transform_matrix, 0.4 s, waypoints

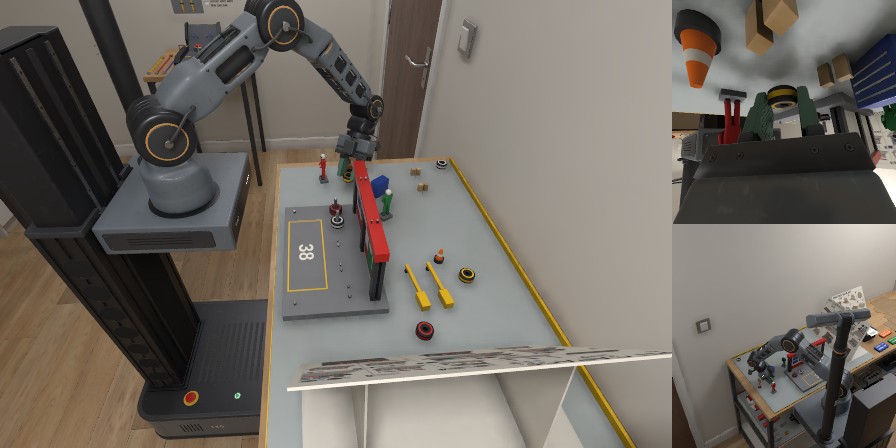R 457 170 48, -27 -42 -87, 83 -56 1, 32. Base. Camera 375 -661 609, 4 74 -67, 100 -5 1
matrix: 0.492 0.826 -0.274 0.457 0.712 -0.563 -0.419 0.170 -0.500 0.011 -0.866 0.048; gripper: 0.032
base: 0.000 0.000 0.000

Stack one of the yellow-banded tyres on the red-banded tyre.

matrix: 0.095 0.994 -0.045 0.409 0.859 -0.105 -0.502 0.128 -0.504 0.009 -0.864 0.116; gripper: 0.000
